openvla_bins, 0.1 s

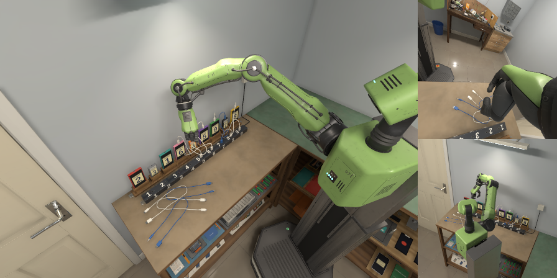R -61 -8 943, 8 60 79, 18 77 -61, 5, tips 18 32 107, 18 62 108, 6 43 74, -10 40 67. Base. Camera 1041, -3 -70 -72

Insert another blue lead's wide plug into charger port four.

128 128 128 128 128 128 15 128 128 128 128 128 128 128 128 128 128 128 128 128 128 129
